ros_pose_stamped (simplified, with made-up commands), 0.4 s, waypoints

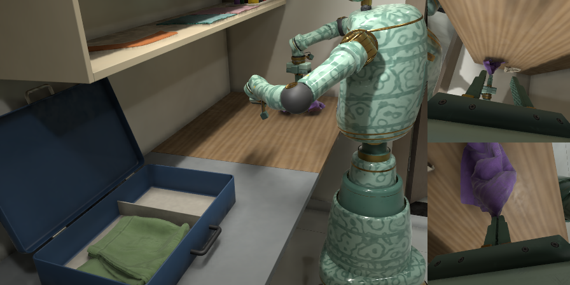R 381 -278 163, -1 0 -100, -97 26 1, 2. L 390 135 211, 1 -82 -57, 100 1 0, 50. Base. Camera -104 1672 748, 41 -82 -39, -91 -41 -9
right_pose: {position: {x: 0.3812, y: -0.2779, z: 0.1631}, orientation: {x: 0.608, y: -0.794, z: -0.004, w: 0.002}}
right_gripper: {position: 0.0020}
left_pose: {position: {x: 0.3901, y: 0.1353, z: 0.2107}, orientation: {x: 0.623, y: 0.631, z: -0.327, w: 0.328}}
left_gripper: {position: 0.0502}
base: {forward: 0.0000, left: 0.0000, turn_left: 0.000}

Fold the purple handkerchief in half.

right_pose: {position: {x: 0.3860, y: -0.2266, z: 0.2318}, orientation: {x: 0.627, y: -0.779, z: -0.015, w: -0.009}}
right_gripper: {position: 0.0000}
left_pose: {position: {x: 0.3897, y: 0.1353, z: 0.2101}, orientation: {x: 0.623, y: 0.631, z: -0.326, w: 0.328}}
base: {forward: 0.0000, left: -0.0003, turn_left: 0.000}
